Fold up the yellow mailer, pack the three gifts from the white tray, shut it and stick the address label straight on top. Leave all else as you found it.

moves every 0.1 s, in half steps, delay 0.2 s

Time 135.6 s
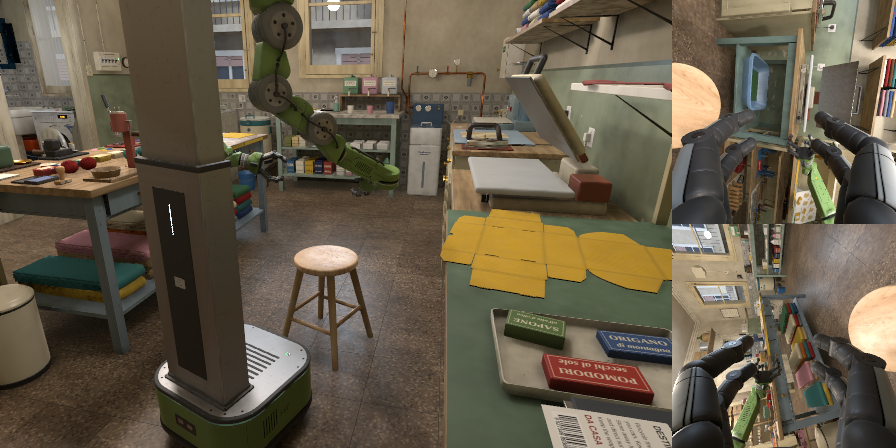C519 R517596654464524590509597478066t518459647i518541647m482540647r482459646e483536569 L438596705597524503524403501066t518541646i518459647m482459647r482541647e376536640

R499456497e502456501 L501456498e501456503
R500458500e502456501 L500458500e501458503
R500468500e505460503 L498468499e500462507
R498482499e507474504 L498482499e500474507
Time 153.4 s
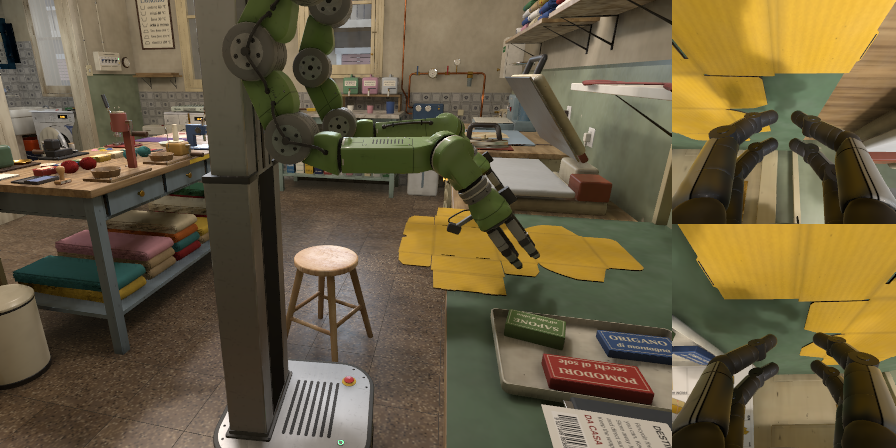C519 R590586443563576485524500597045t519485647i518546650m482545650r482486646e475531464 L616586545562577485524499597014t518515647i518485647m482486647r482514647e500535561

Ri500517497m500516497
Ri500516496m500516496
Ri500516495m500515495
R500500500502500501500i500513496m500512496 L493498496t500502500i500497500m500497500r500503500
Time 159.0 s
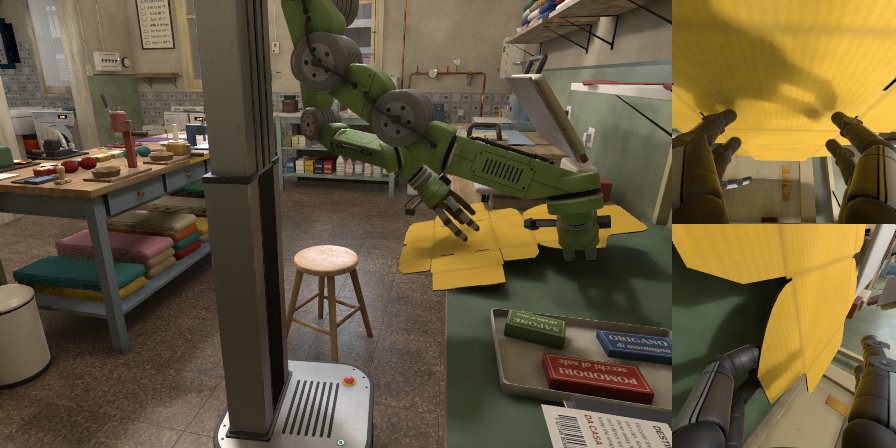C519 R625585454550560562515424563086t519488646i518590639m482590639r482485646e527519444 L582590501574564483523500597106t518561647i518439647m482440647r482560647e486535570

Rt499496502 L499520502498500496500
Rt498500498 L499522502501500496500
Rt497504495 L500522500501500496500
L499518502
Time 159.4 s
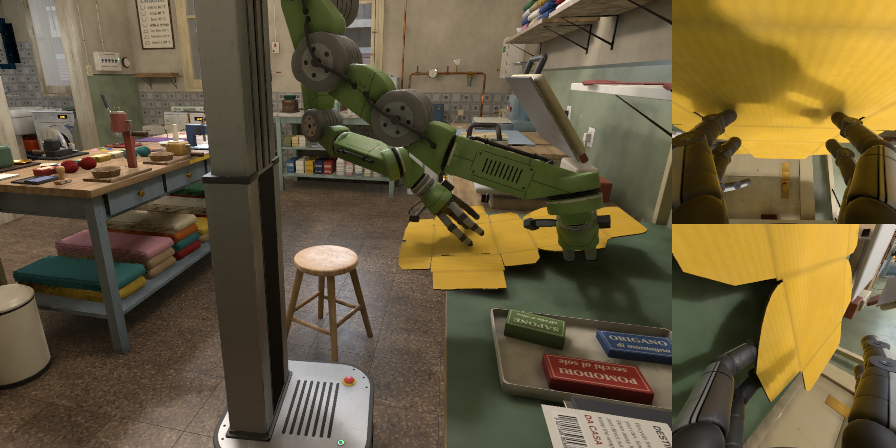C519 R624585454550560562515424563093t519481649i518590639m482590639r482485646e527519444 L583593501576562482523501597106t518561647i518439647m482440647r482560647e486536570

Rt499508495 L499512502
Rt501512494
Rt502515493
Rt503515494 Lt501499500
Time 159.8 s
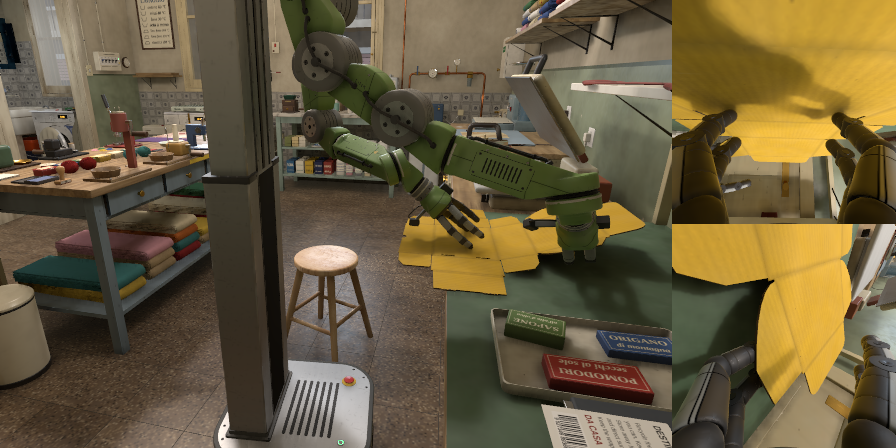C519 R624585454550560562515423563088t517486644i518590639m482590639r482485646e527519444 L583594501577561482523501597106t518562647i518440647m482440647r482560647e487536569

Rt503511498
Rt503504502
Rt501494507 Lt501498500i500499499
Rt498485508 Li500498499
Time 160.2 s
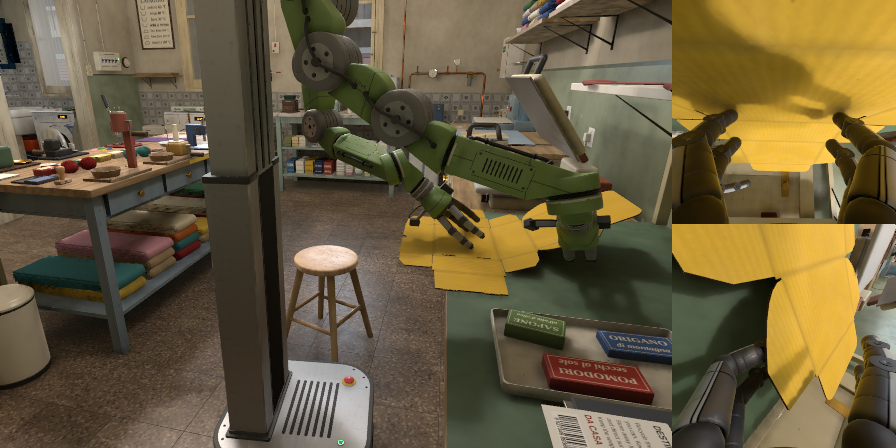C519 R625585454550560562514424563078t521496642i518590639m482590639r482485646e527519444 L583594501577561482522501597106t518562646i518440647m482440647r482560647e487536569

Rt494479506 Lt501497500
Rt493481501
Rt495490497
Rt498498496 Lt501497501
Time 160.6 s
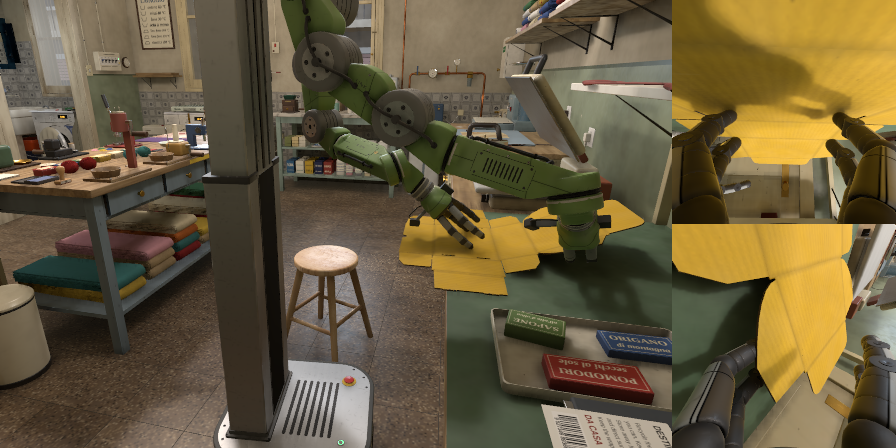C519 R625585454550560562514423563100t516474651i518590639m482590639r482485646e527519444 L583595501577561482523500597107t518561646i518439646m482440647r482560647e487536569

Rt503511496r500501500 Li500499501
R491488503497492493500t505519494r500503499
R481476507491480484500t507521495r500504499
R474468509486474478500t506520493r500502499
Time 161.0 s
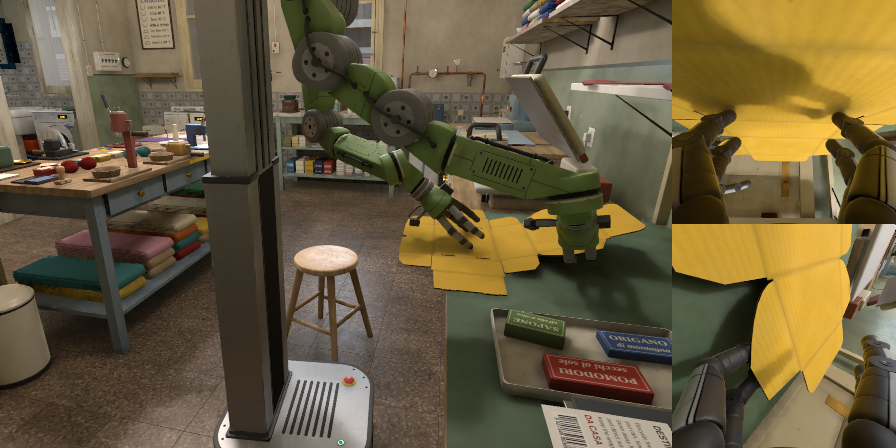C519 R624585454550560562514424563097t516477646i518590639m482590639r482484647e527519444 L583594501577561482523500597107t518561646i518439646m482440647r482560647e487536569

R473464511484472477500t506518494r500499500 L498508503502500501500
R472468513484474480500t502516495
R473474511488476482500t498507500 Li500499500
R473480511491478482500t493494505 Lt501497501
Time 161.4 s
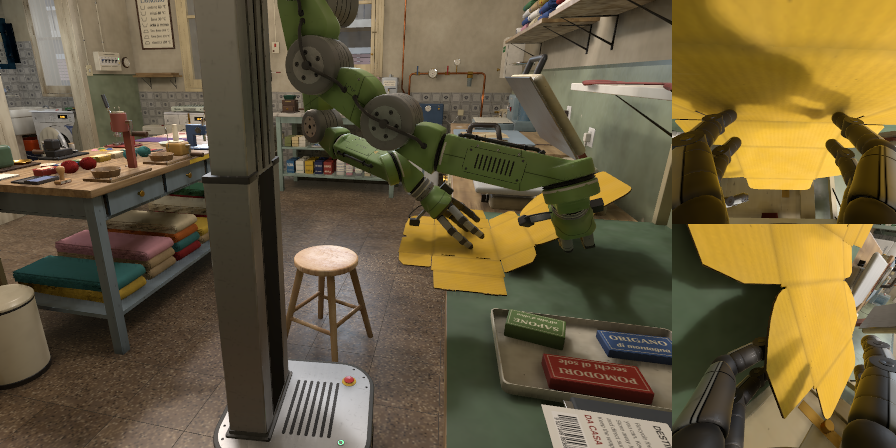C519 R619578456547560565489431572074t523499640i518590639m482590639r482486646e521521446 L583594501577561482523500597106t518561646i518439647m482440647r482560647e487536569

R474480509491478482500t493479508
R474480509489478483500t492477506
R473480508489478483500t494480502
R470480509491478482500t498486499 Li500501500
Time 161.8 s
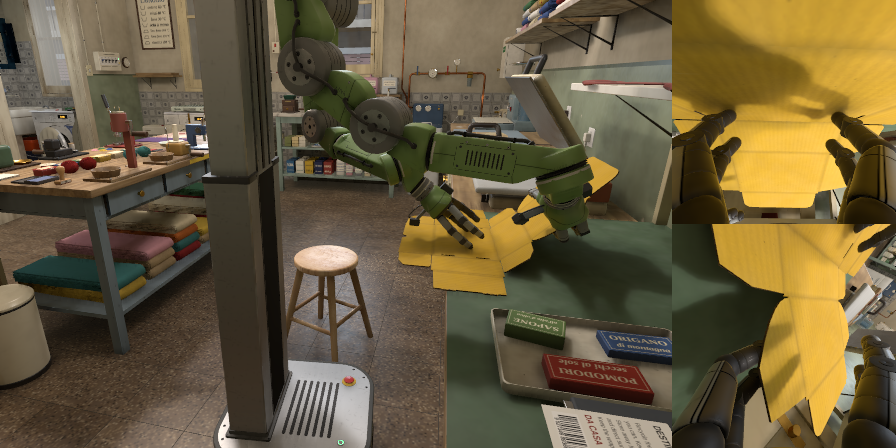C519 R614574458544560567469440574092t515482648i518590639m482590639r482485646e517523447 L583594501577561482523500597107t518560647i518438646m482440647r482560647e487536569

R466482508492476480500t504499497
R462484511493476478500t507510498r500504499
R461486512493476478500t505513499r500508499 Lt501498500i500502501
R461488512494476479500t502512500r500511498
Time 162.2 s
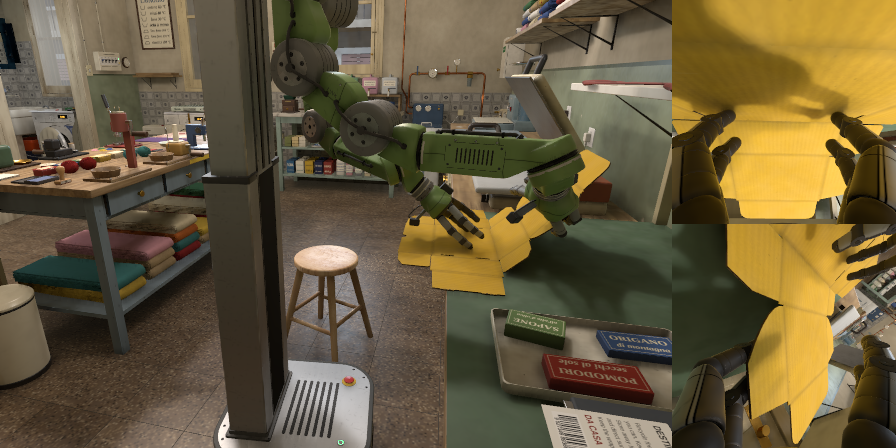C519 R607570460542558570449451571099t516475647i518590639m482590639r482482647e512525449 L583594501577561482523500597107t518560647i518438646m482440647r482560647e487536569

R463486512494476479500t502518496r500510497 Li500502501
R462490513494476479500t501521493r500506498
R461496512493476478500t501523490r500499500
R461500512494476477500t499515491r500494501 Li500502501
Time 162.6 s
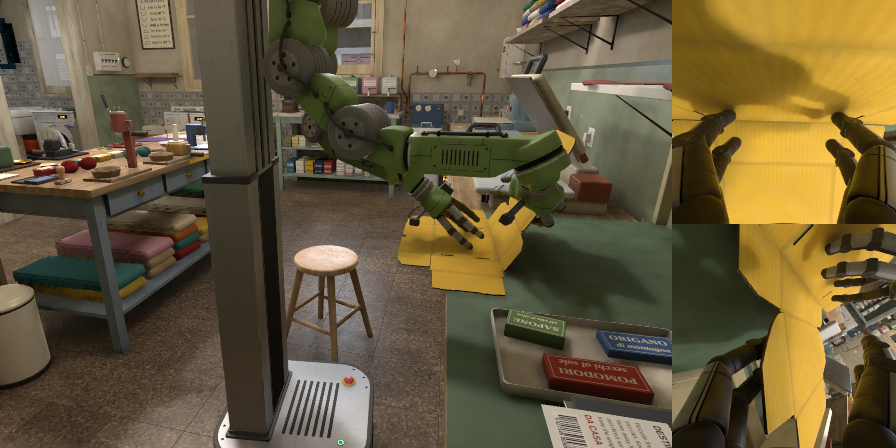C519 R600568462538556574432463563082t519492645i518590639m482590639r482493645e507526450 L583594501577561482523500597107t518561647i518438646m482440647r482560647e487536569

R463500512496478478500t499503496r500493502 Li500503501
R462500511496478478500t498487503
R462500511496478478500t498478508r500497501
R457504510496478478500t498472509
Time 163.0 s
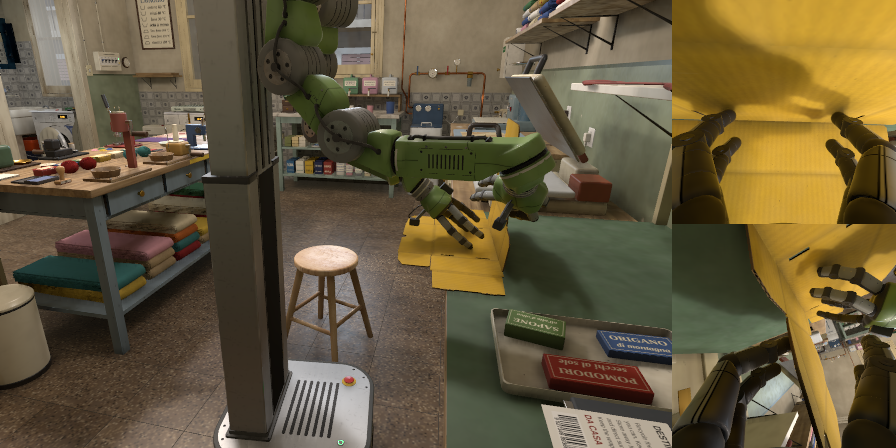C519 R593568464535554577419476554073t519501639i518590639m482590639r482488646e503528452 L583594501577561481523500597107t518561647i518438647m482440647r482560647e487536569

R452508511494478477500t499473507
R448514513493480478500t501482505 Li500504501
R448514513493480478500t502504501r500502499
R463510509496486485500t502517498r500504499
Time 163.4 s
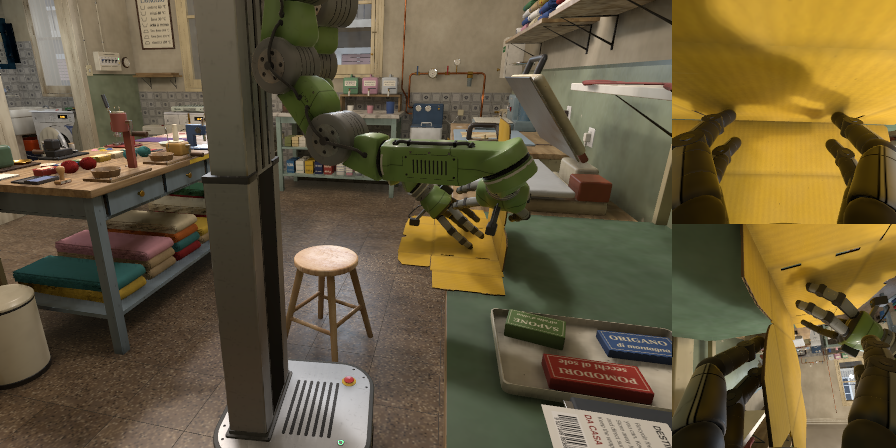C519 R584569466532552579409493541106t516468649i518590639m482590639r482484647e498529454 L583594501577561481523500597107t518561647i518438647m482440647r482560647e487536569

Rt501518496r500505498
R496502502501498498500t500513496r500506498 Lt501498501
Rt500516494r500501499 Li500505501
Rt500518493r500498501
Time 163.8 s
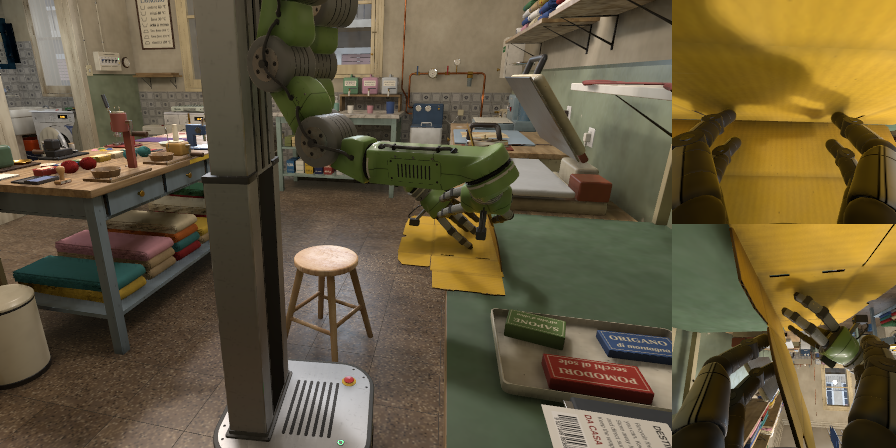C519 R578570468531551580406502534094t518480648i518590639m482590639r482488646e493531457 L583594501577561481523500597107t518561647i518438647m482440647r482560647e487536569

R500498500t500518492 Lt501498500
Rt500514492
Rt500505496
R492504502499498497500t500495500r500499500 Li500505501
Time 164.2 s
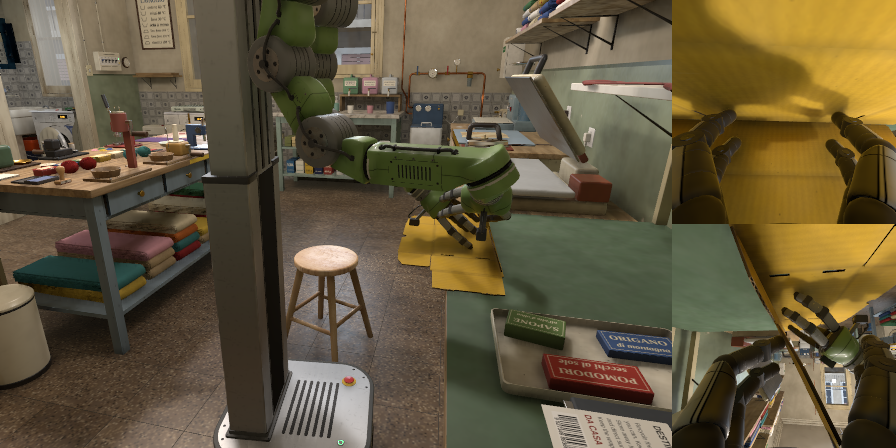C519 R578570468531551581406502534078t518496642i518590639m482590639r482487646e493531456 L583594501577561482523500597107t518561647i518439647m482440647r482560647e487536569

R472518506496490488500t500485505
R456530509493484481500t500477508
R449534512494482477500t500476508
R465524510497488483500t501484505
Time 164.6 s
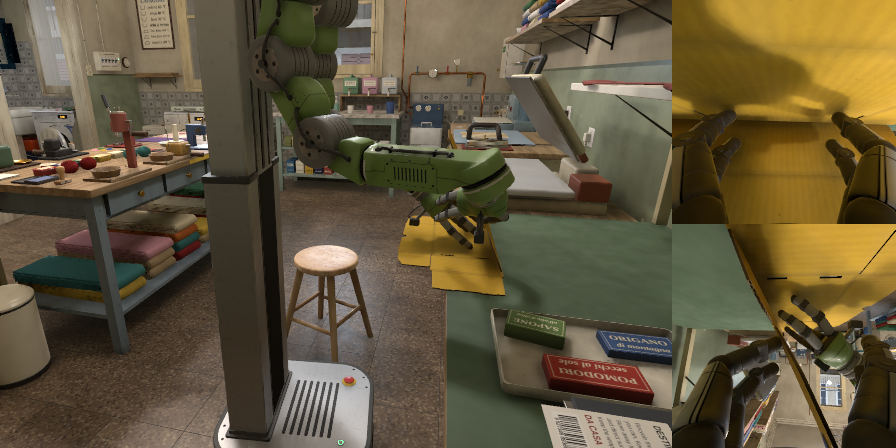C519 R573574468530551581405510528091t518483646i518590639m482590639r482486646e490532458 L583594501577561481523500597107t518561647i518439647m482440647r482560647e487536569

R501500503502500501500t501499503
R535476494503512517500t501515499r500501500 Li500506501
R550466490506518523500t500516497r500502500
R550468490505518525500t499518494
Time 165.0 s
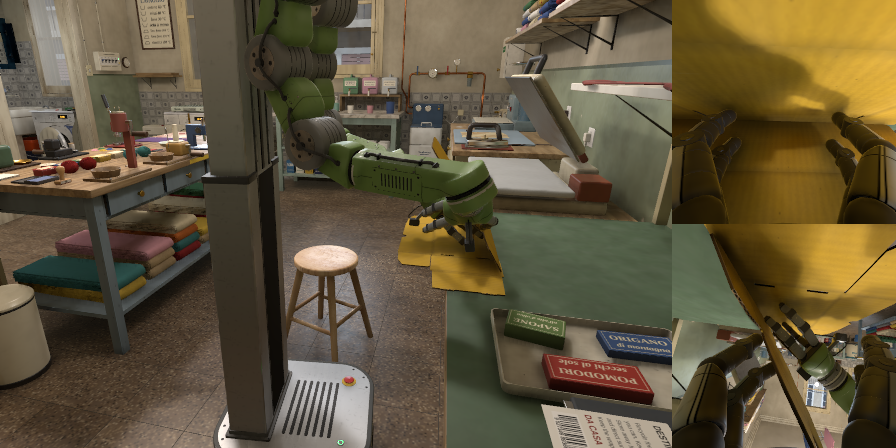C519 R571575469529550582404514526104t519470651i518590639m482590639r482485647e488533459 L583594501577561481523500597107t518561647i518439647m482440647r482560647e487536569

R550476490506518523500t498515494r500500501
R550482490506520523500t498513494r500499500
R550486490506520523500t499509495
R547486491506520523500t500503496
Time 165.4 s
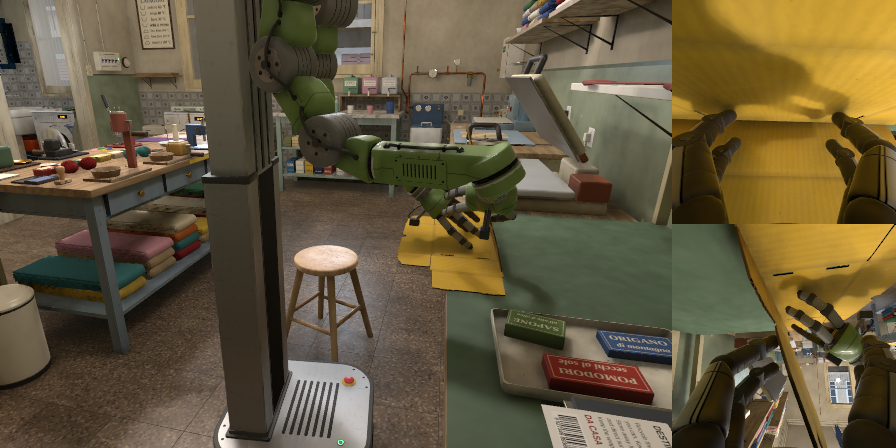C519 R582569466531551580408494540082t517492645i518590639m482590639r482486647e496530455 L583594501577561481523500597107t518561646i518439646m482440647r482560647e487536569

R544492491506522523500t501496498
R539496492506522523500t502489501
R537498491504522522500t503483504
R534498492504524522500t504483506
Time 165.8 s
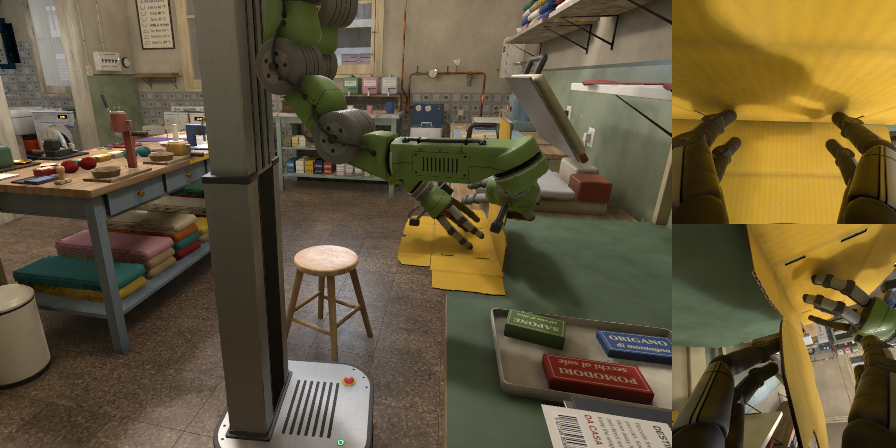C519 R592568464534553578417477552084t518490642i518590639m482590639r482485647e503528452 L583594501577561481523500597107t518561646i518439646m482440647r482560647e487536569

R534500492504524522500t503490506
R535500487506524523500t500503505 Lt501497501
R537506474506526523500t497509501
R539510463508528524500t497509498
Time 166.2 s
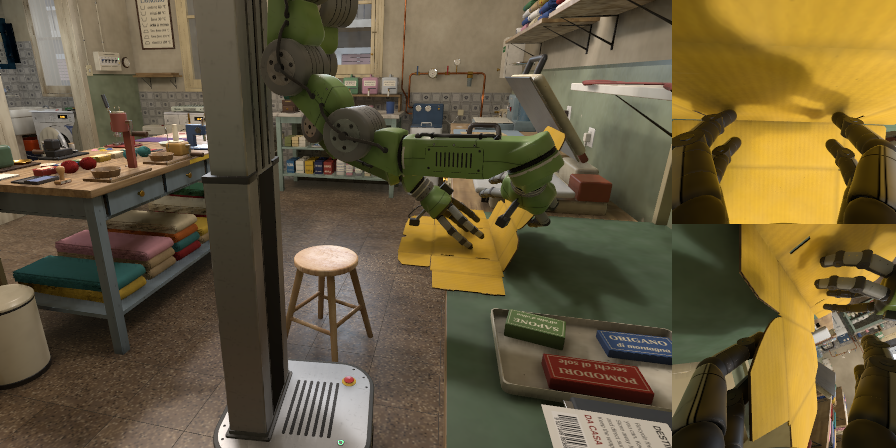C519 R599568462537556574432462563099t522475649i518590639m482590639r482485647e508526450 L583594501577561481523500597107t518561647i518439646m482440647r482560647e487536569

R537514459508528524500t498506497 Li500507501
R529512452507524522500
R510508435503516514500
R493502416501508506500
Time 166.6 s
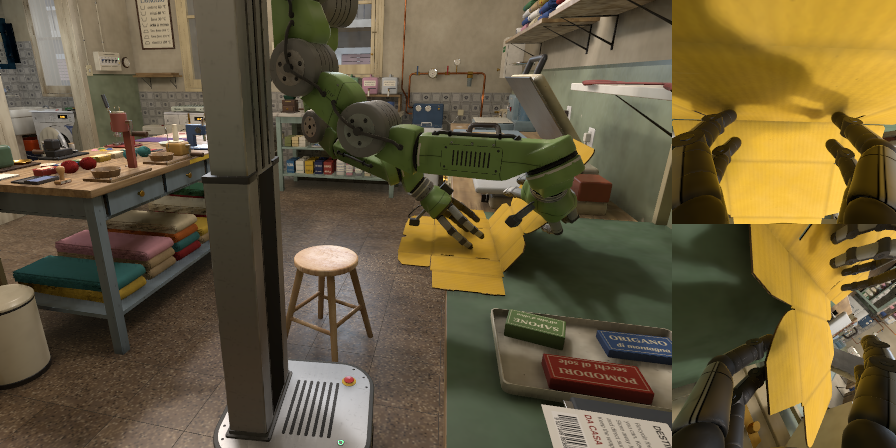C519 R607571453541558571452448571089t519485647i518590639m482590639r482485647e514524446 L583594501577561482523500597106t518561647i518439646m482440647r482560647e487536569

R485502411501504503500
R486500423499504502500
R492500458
Lt501496500i500506502
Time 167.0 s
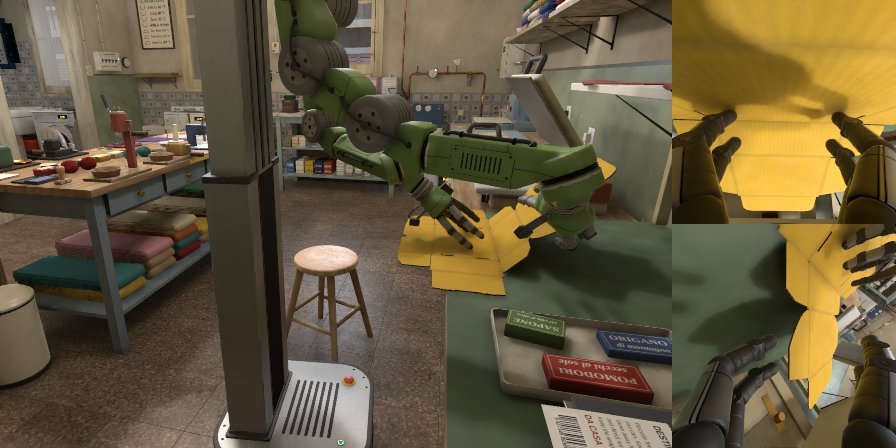C519 R605571436542558569457446572089t518485647i518590639m482590639r482485647e517520437 L583594501577561482523500597106t518561647i518439646m482440647r482560647e487536569

R499500502499500502500
hold
hold
R491498506491488496500t500477500i500459510m500460510r500477500 L502510504504498515500
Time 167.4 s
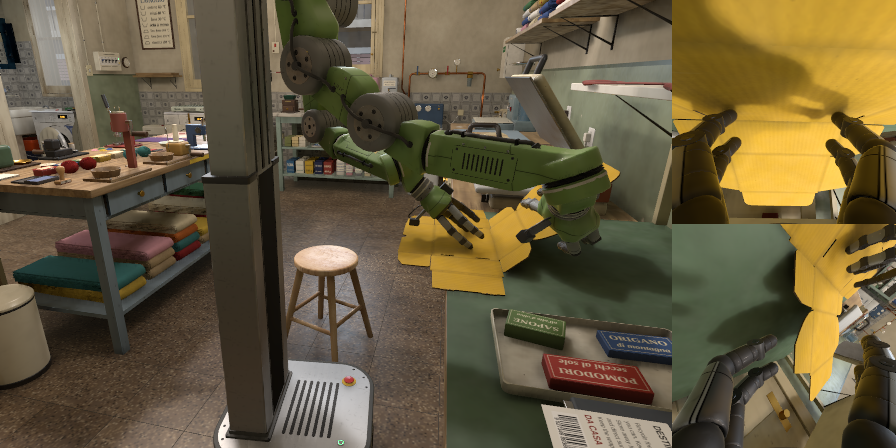C519 R605572435542559569457446572089t518485647i518590639m482590639r482485647e518520437 L583594501577561481523500597106t518560646i518439647m482440647r482560647e487536569

R483496511480474494500t500471500i500454508m500454508r500471500 L505510503508498527500
R479496513476468493500t500470499i500467504m500467504r500469499 L508510503510498535500
R478496514476468493500t500478499i500495499m500495499r500476499 L505512503509500537500i500506501
R478496514476468493500t500481499i500511499m500511499r500480499 L505512503509500537500
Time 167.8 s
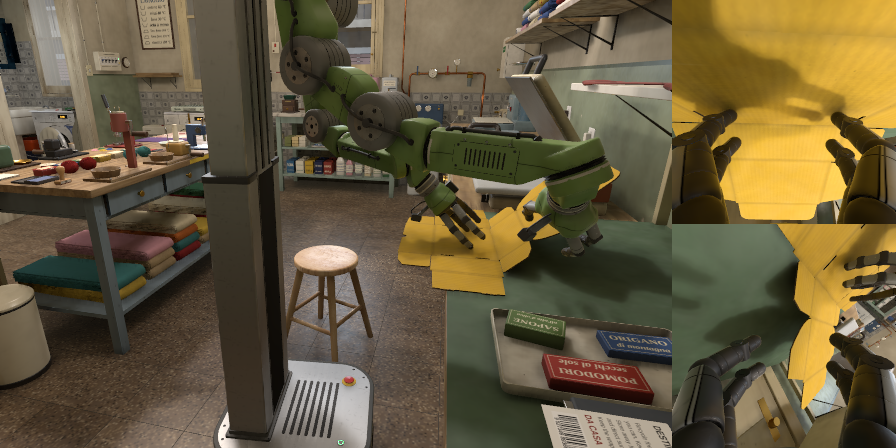C519 R602571436535565567446455571075t518458647i518549647m482549647r482460647e518520438 L584595501567573484523500597105t519560646i518439647m482440647r482560647e489535565

R479496513474468492500i500511500m500511500r500486500 L505512503510500535500t501498501
R478498514476468493500 L507508507509500533500
R478496514476468493500t500498500 L509504511508500532500
R477496516476468493500 L514502512509500530500
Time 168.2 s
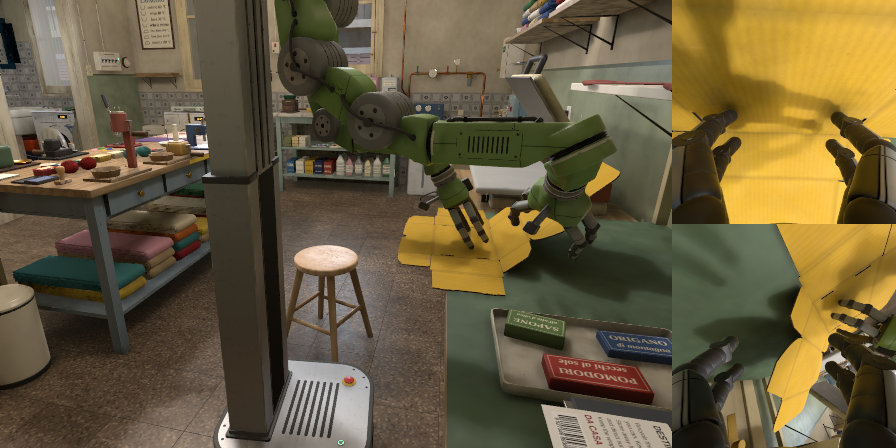C519 R597571438524575561429471564104t518440646i518560647m482560647r482440647e517520441 L585595500547587489523500597103t519559647i518440647m482440647r482560647e497534558

R478496514476468493500 L515500510507500529500t500501500
R479496517476468493500 L514502507504500522500t500502499i500502500
R478494514476468493500 L513504506503500514500t499502500
R476496515476468493500 L514508504503500509500t499502499i500498499
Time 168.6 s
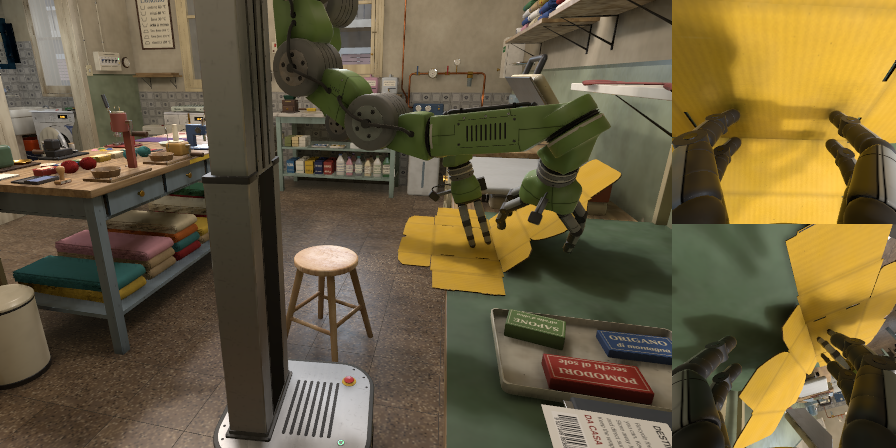C519 R593571440515584551415485550105t518439646i518560647m482560647r482439647e515521445 L588596502529595493523500597100t519559647i518443647m482440647r482560647e507531552

R476496515477468492500 L511510505503500509500i500498500
R477498516476468493500 L508510503t500501500i500498500
R480502516477472494500
R491526518485482497500
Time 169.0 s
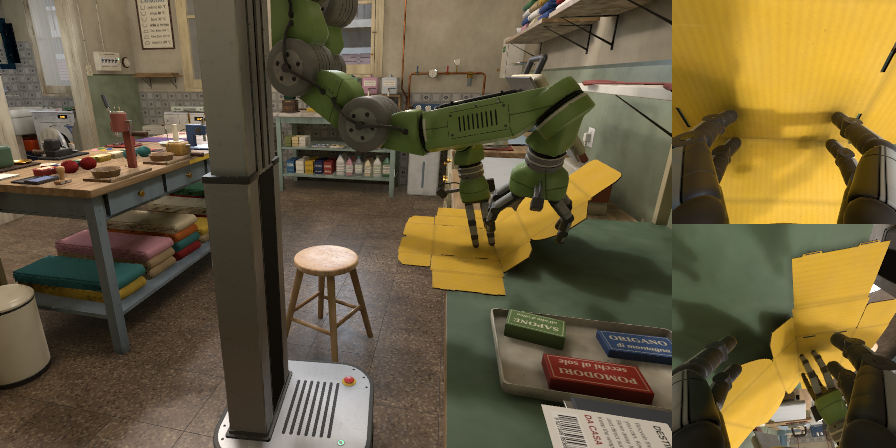C519 R588570443510591541406496533105t518439646i518560647m482560647r482439647e513522449 L590596503523597494523501597105t518560646i518440646m482440647r482560647e511530550

R499550523496492499500
R506564528
R507566526 Li500499501
R505564525
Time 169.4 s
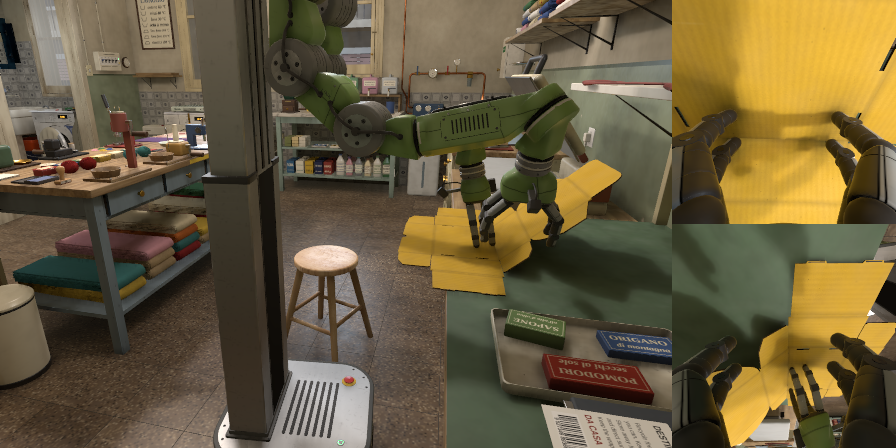C519 R587579447507594534403499523105t518439646i518560647m482560647r482439647e511526453 L590596502523597494523500597105t519560647i518440646m482440647r482560647e512530549

R503560524 Lt499501500
R502538516
L499508502
hold
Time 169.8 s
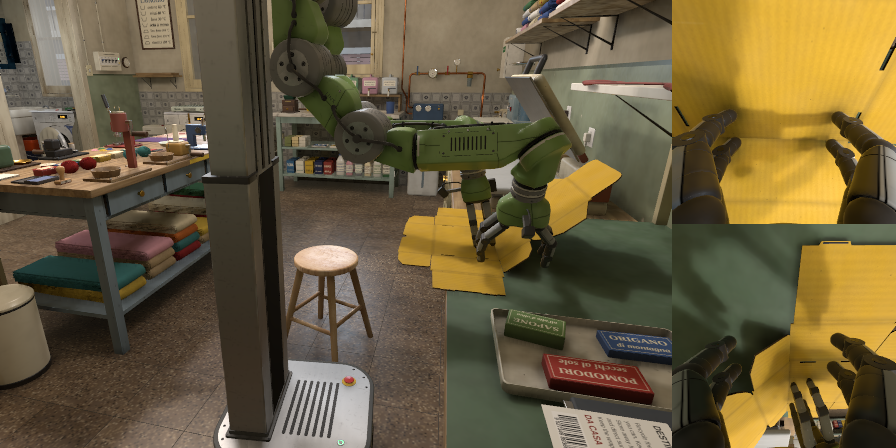C519 R588591451507594534403499523105t518439646i518560647m482560647r482439647e511529454 L590596503523597494523501597106t518561647i518439647m482440647r482560647e512530549

hold
R484498506
R472498510
R462498513
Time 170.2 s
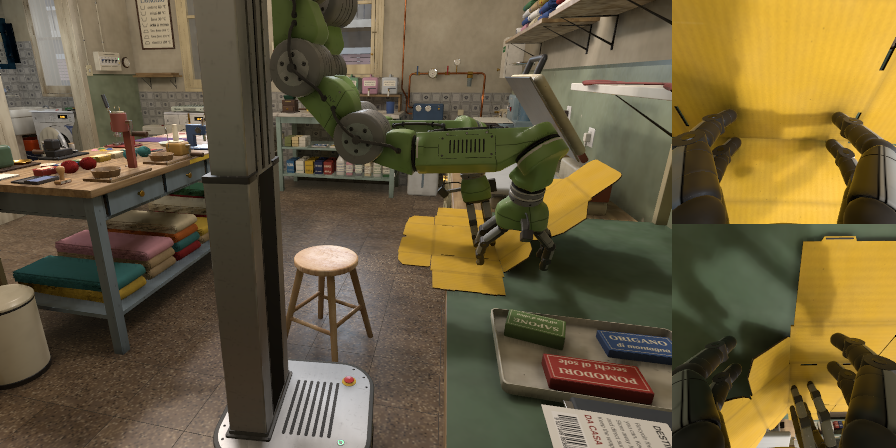C519 R587591452508594534403500523105t518439646i518560647m482560647r482439647e509529454 L590596503523597494523501597106t518561647i518439647m482440647r482560647e512530549

R463496512
R462500513
R465498513r500503501
R465496513
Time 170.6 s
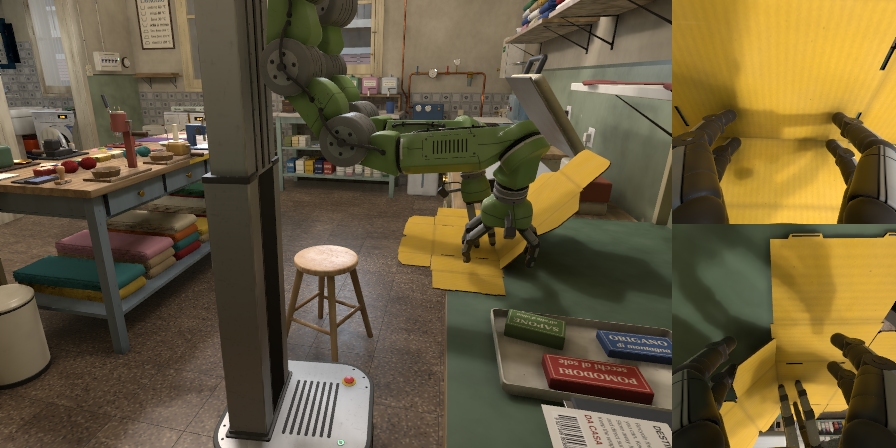C519 R581590454508594533403500523105t518439646i518560647m482560647r482437646e503531456 L590596503523597494523501597106t518561647i518439647m482440647r482560647e512530549

R467492514 Lt501500500i500500499
R468492512r500504501
R468492515r500505501
R471490522
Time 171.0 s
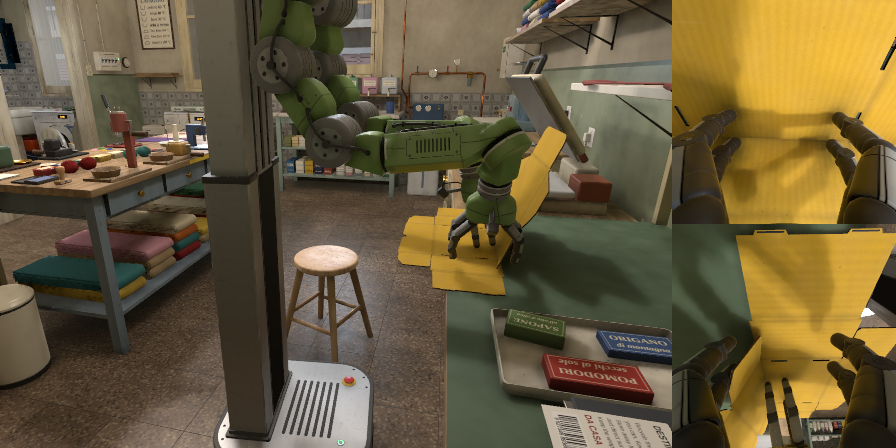C519 R574589456508594533403500523105t518439646i518560647m482560647r482437646e496532459 L590596502523597494523500597107t518561647i518439646m482440647r482560647e512530549

R475488531 Li500500501
R488488533r500505501
R502488530 Lt500499500
R509488526 Li500501501
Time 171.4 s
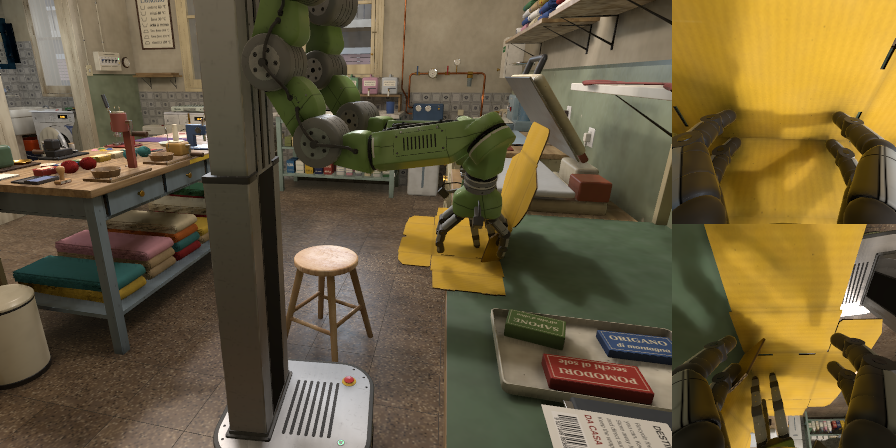C519 R569587461508594533403500523105t518439646i518560647m482560647r482439647e490532461 L590597502523597494523500597107t519561646i518439646m482440647r482560647e512530549

R509490526r500503500
R512492525r500502500 Li500501501
R515494524
R516496523r500500499
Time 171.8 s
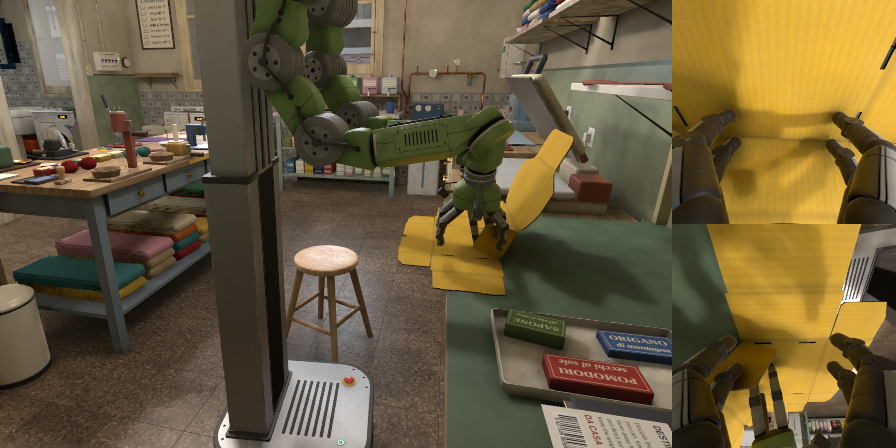C519 R571585467508594533403500523105t518439646i518560647m482560647r482442647e491531461 L590596502523597494523500597107t519561646i518439646m482440647r482560647e512530549

R516498523 Li500501501
R521502523r500499500
R522504522 Lt500499501
R506502499r500498500 Li500502501
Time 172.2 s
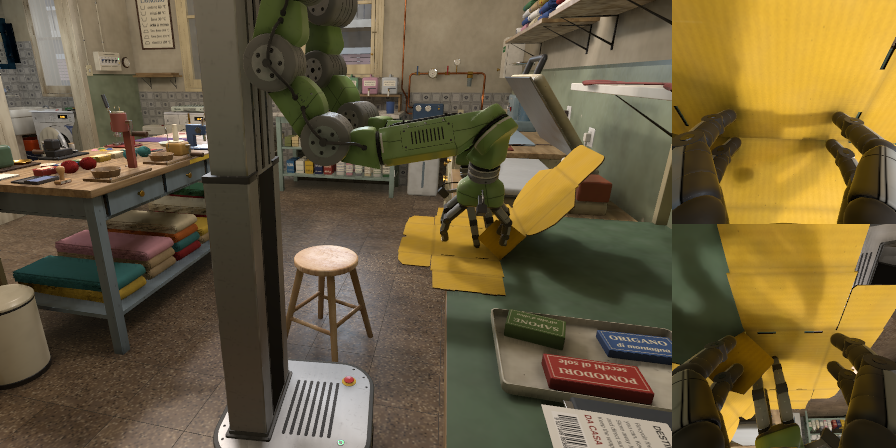C519 R575585471508594534403500523105t518439646i518560647m482560647r482441646e494531461 L590596503523597494523501597107t519561646i518439647m482440647r482560647e512530549

R488494471r500499500
R478492454
R480492451r500499500
R492500444
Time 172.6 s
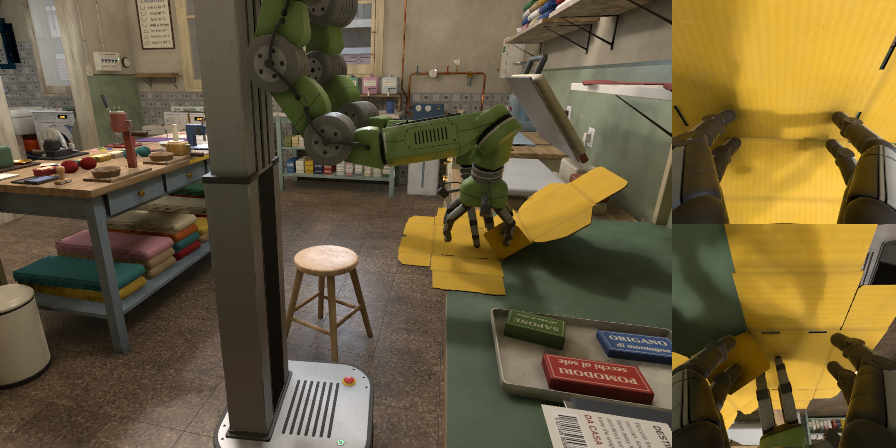C519 R574584467508594534403500523105t518439646i518560647m482560647r482440646e494531461 L590596503523597494523500597107t519561647i518439647m482440647r482560647e512530549

R504506440
R506508458 Lt500498500
R504502483
hold
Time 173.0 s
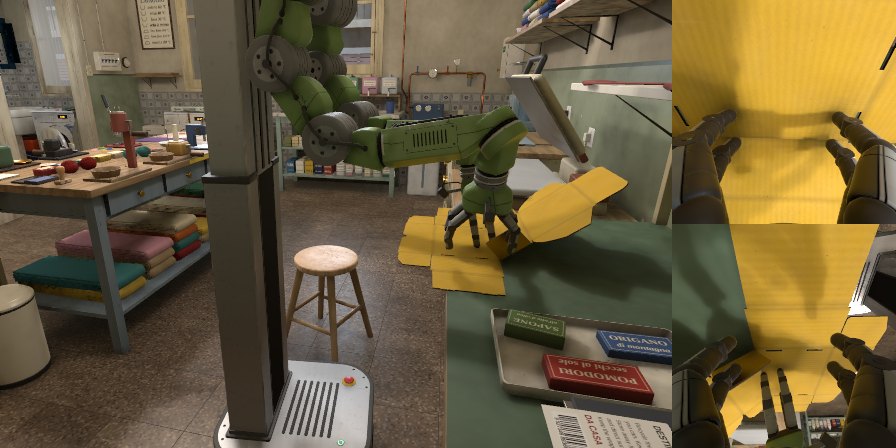C519 R574585456508594534403500523105t518439646i518560647m482560647r482439647e496530459 L590596502523597494523500597107t518561647i518439647m482440647r482560647e512530549

Li500502500
R496496502498502499500 L498502503
R489478502498516499500 L498474518
R479456503497530501500 L498438532e486502514
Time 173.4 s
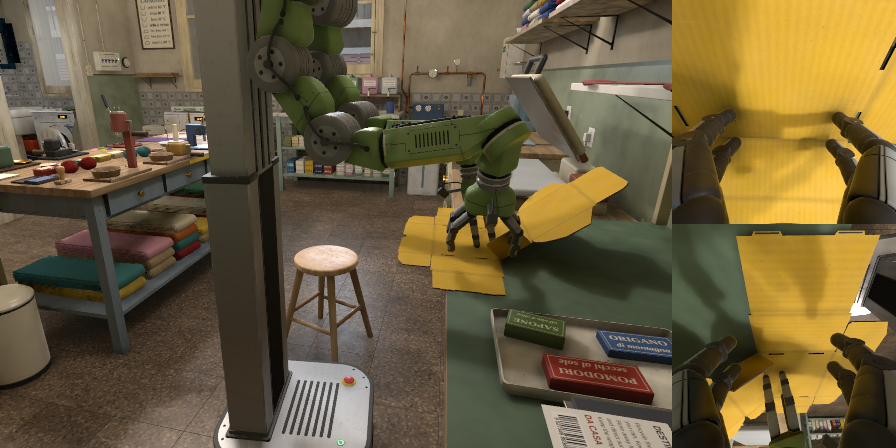C519 R574585456508594534403500523105t518439646i518560647m482560647r482439647e496530459 L590596503523597494523500597106t518561647i518438647m482440647r482560647e512530549

R472444506497538501500 L495412540t500501500i500501500
R471446507496538502500 L494408542i500499500
R483462511498536503500 L497408541
R498478511499536504500 L499414540502502501500
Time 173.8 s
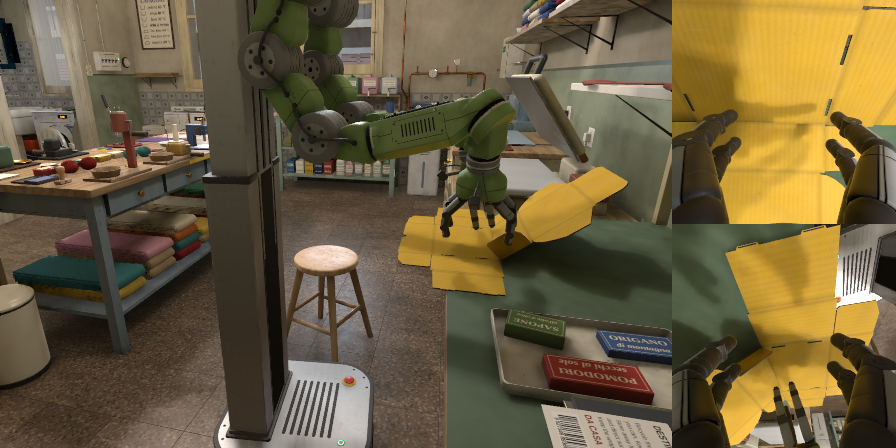C519 R569575457515595529411500546105t518439646i518560647m482560647r482439647e487529461 L590582510524597494523500597104t518560647i518440647m482440647r482560647e509529552

R506488509498536506500 L502442540501514503500
R506490509498536506500 L503472538501526503500
R505488511498536506500 L502488540499534504500
R504486512499536504500 L501490539499536504500
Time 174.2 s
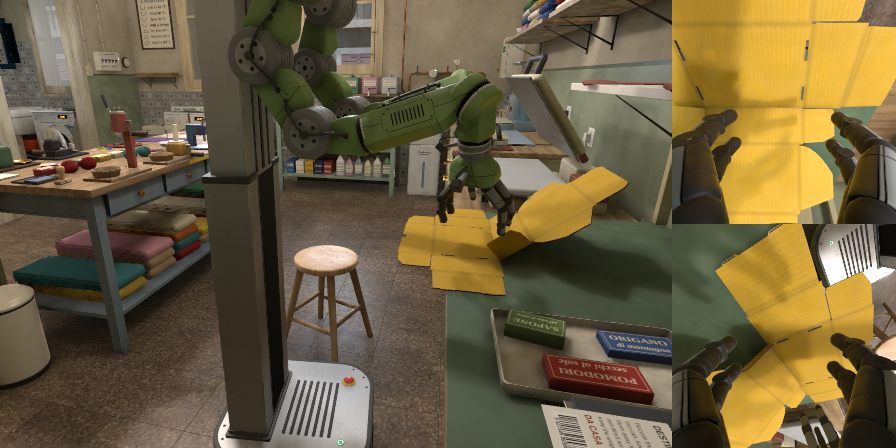C519 R570572458518596523426498567105t518439646i518560647m482560647r482439647e485528462 L590570518522597492532501595105t518560647i518440647m482440647r482560647e508527554

R501486513498536503500 L499488540499538504500
R502486511497536505500 L499490540501538503500
R504488512498536506500 L502490540501536503500
R505488511498536506500 L503492538499536504500
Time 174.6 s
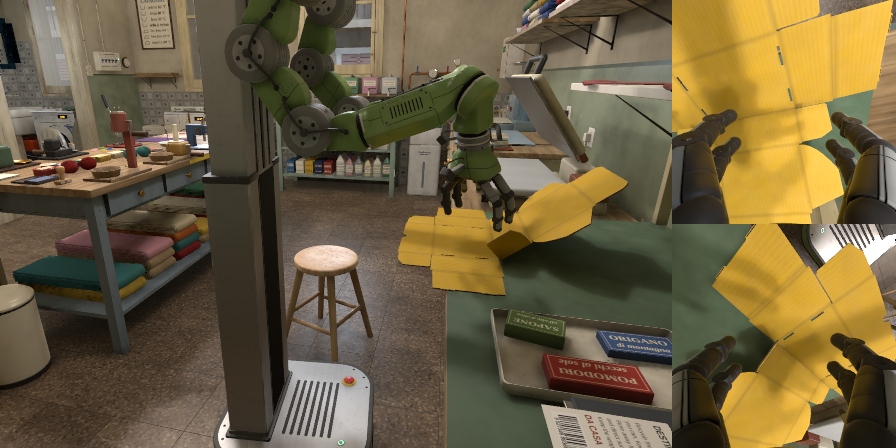C519 R571569460520596517446497584105t518439646i518560647m482560647r482439647e484526463 L590568526516598486556502583105t518560647i518440647m482440647r482560647e509526556

R505488511498534503500 L503490538499536504500
R507488512498534503500 L502492537499536504500
R511496527499536502500 L501490539499536504500
R517506543497536501500 L502492537499536504500
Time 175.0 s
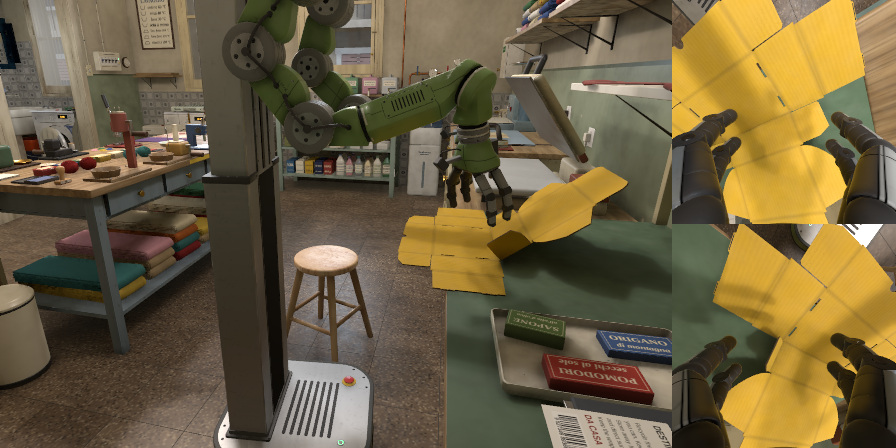C519 R573567462520597510469497595105t518439646i518560647m482560647r482439647e485525463 L591566533510598482575505566105t518560647i518440647m482440647r482560647e512525558

R521512552497536498500 L512496529499536502500
R522512553498536496500 L523504520497536498500
R522512553499536497500 L529508514493536496500
R523510552499536497500 L530508513492534494500
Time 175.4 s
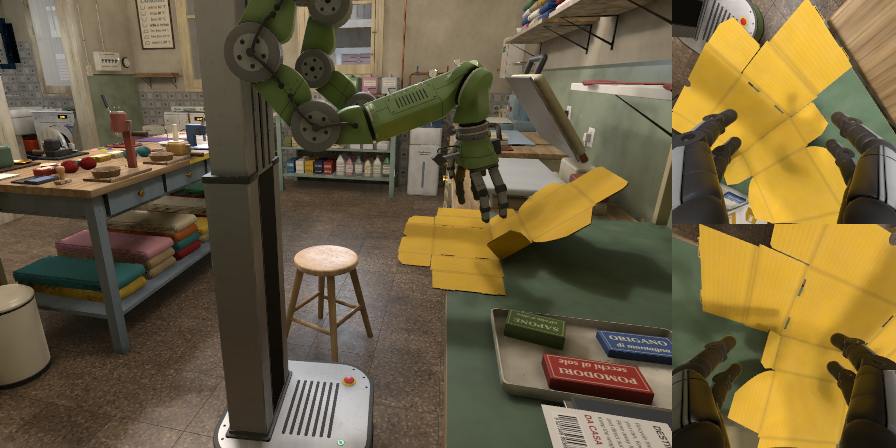C519 R577569472523597503495499600105t518439646i518560647m482560647r482439647e488524464 L594566539503598479590506544105t518560647i518440647m482440647r482560647e517524559

R522510553498536499500 L530508513493534496500
R522514550498532499500 L529506514494536494500
R515534539499520502500 L529506514494536494500
R509556526501508506500 L529508514492536494500
